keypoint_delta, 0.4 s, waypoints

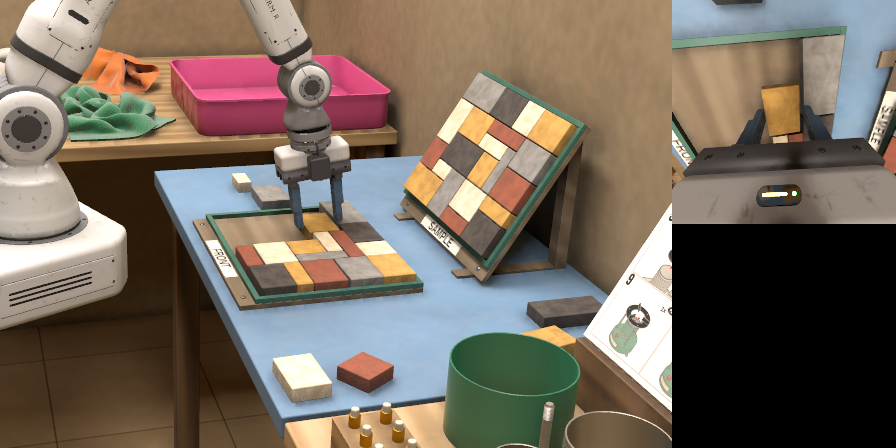R 2 622 1599, 14 99 4, 94 -14 31, 54. Camera 661, 2 37 93, 100 -5 0

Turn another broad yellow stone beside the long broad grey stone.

R504500501504499501495501499
